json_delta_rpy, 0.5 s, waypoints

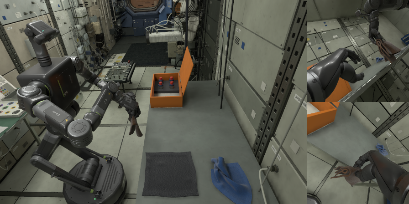R 458 -53 139, 0 0 -100, 100 0 0, 4, tips 10 37 123, 23 55 125, 8 58 125, -10 43 56, -22 42 51. L 411 160 80, 69 -58 -43, -32 28 -91, 40, tips 15 -19 124, 24 -74 125, 6 -74 125, -10 -40 66, -21 -40 59. Base. Camera 687 -907 797, -10 83 -55, 99 7 -7

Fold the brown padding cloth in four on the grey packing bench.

{"right": {"position": {"x": 0.0, "y": 0.0, "z": -14.0}, "grip": 0.00, "thumb": {"thumb_x": 6.7, "thumb_y": 19.5, "thumb_z": -7.4}, "index": {"index_x": -1.7, "index_y": -9.1, "index_z": -3.6}, "middle": {"middle_x": -1.8, "middle_y": -11.6, "middle_z": -5.5}, "ring": {"ring_x": -0.1, "ring_y": 0.2, "ring_z": -0.4}, "little": {"little_x": 0.6, "little_y": -0.8, "little_z": 0.7}}, "left": {"position": {"x": -0.3, "y": 0.2, "z": 0.9}, "rotation": {"roll": 0.2, "pitch": 0.3, "yaw": 0.1}, "thumb": {"thumb_x": -0.2, "thumb_y": 1.1, "thumb_z": -0.1}, "index": {"index_x": 0.0, "index_y": 0.1, "index_z": 0.0}, "middle": {"middle_x": 0.1, "middle_y": -0.3, "middle_z": 0.0}, "ring": {"ring_x": -0.1, "ring_y": 0.2, "ring_z": 0.1}, "little": {"little_x": -0.3, "little_y": -0.2, "little_z": -0.4}}, "base": {"forward": -0.9, "left": 0.0, "turn_left": 0.0}}
